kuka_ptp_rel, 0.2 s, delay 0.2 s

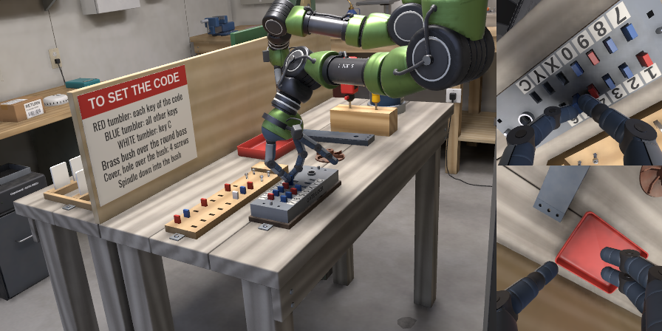R joints 14 -1 103 -34 -80 -121, 466 -380 150, 0 0 -100, -29 96 0, 45, tips 0 -31 145, 12 30 146, -12 30 146. L joints -41 -5 93 -36 -79 -108, 386 34 65, -8 3 -100, 88 47 -6, 45, tips 0 7 145, 12 -103 128, -12 -7 144. Torso joints 776. Base. Camera 197 1098 490, 24 -91 -34, -97 -22 -10

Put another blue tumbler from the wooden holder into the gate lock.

R: GRIP(45.0)
L: GRIP(54.4)
L: SET_thumb({thumb_x 0.0, thumb_y 4.7, thumb_z 0.3})
L: SET_middle({middle_x 0.0, middle_y -7.0, middle_z 1.0})
